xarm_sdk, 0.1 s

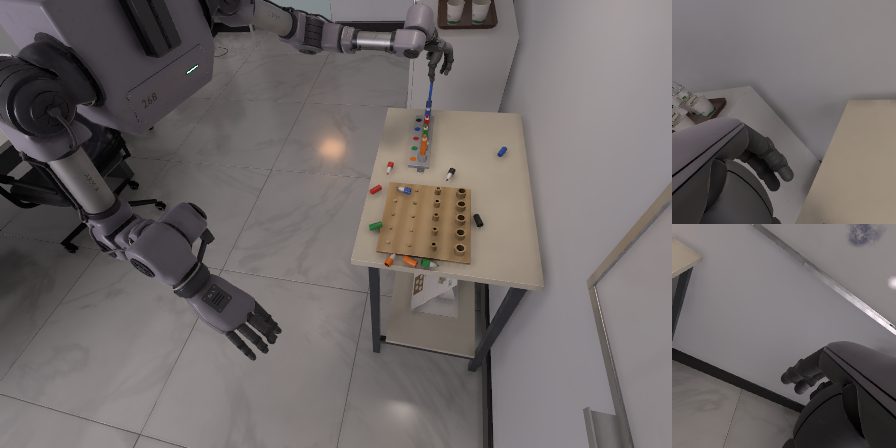R 381 -279 208, 0 0 -100, 100 0 0, 96, tips 15 -12 123, 26 105 124, 5 106 125, -16 106 122, -40 102 103. L 441 703 213, 0 0 -100, -35 -94 0, 46, tips 15 -17 124, 23 -77 126, 5 -78 125, -11 -40 66, -27 -38 59. Base. Camera 726 -431 849, -36 52 -77, 88 46 -10
right.set_servo_cartesian([380.7, -278.6, 208.0, 180.0, 0.1, 89.9])
right.set_gripper_position(850)
right.move_thumb(15.0, -12.1, 123.1)
right.move_index(25.9, 105.4, 124.4)
right.move_middle(5.0, 106.3, 125.3)
right.move_ring(-16.1, 106.2, 121.7)
right.move_little(-39.7, 102.0, 103.2)
left.set_servo_cartesian([441.1, 703.2, 212.9, -179.8, 0.0, -20.5])
left.set_gripper_position(406)
left.move_thumb(14.6, -16.6, 124.1)
left.move_index(23.2, -77.4, 125.7)
left.move_middle(5.0, -77.6, 125.2)
left.move_ring(-11.3, -40.2, 65.7)
left.move_little(-27.1, -37.9, 59.3)
base.move(0.0, 0.0, 0.0)

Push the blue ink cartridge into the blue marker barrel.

right.set_servo_cartesian([379.5, -280.2, 207.9, 180.1, 0.2, 89.9])
left.set_servo_cartesian([438.3, 700.9, 196.9, -179.9, 0.1, -20.4])
left.set_gripper_position(404)
left.move_thumb(15.1, -16.5, 124.4)
left.move_index(23.3, -76.8, 125.8)
left.move_middle(5.0, -77.2, 125.5)
left.move_ring(-11.3, -40.0, 65.7)
left.move_little(-27.4, -37.9, 59.4)
base.move(0.3, -0.1, 0.0)
